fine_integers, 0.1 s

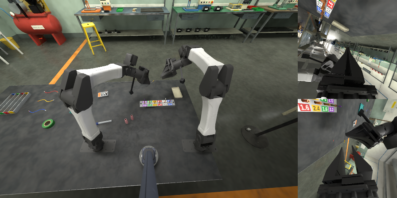R 444 -94 201, 3 86 -51, -34 48 81, 26. L 441 1 148, 30 -79 -54, 87 46 -19, 1. Head 0 52. Camera -85 0 638, 62 0 -79, 0 -100 0
44449,-9448,20121,-4192,25352,14457,2552,44057,77,14808,10681,19963,-8127,114,-14,9077

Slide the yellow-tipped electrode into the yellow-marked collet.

44704,-8645,19865,-3914,25280,14772,2554,43141,-424,16451,10492,19295,-8727,0,-9,9057
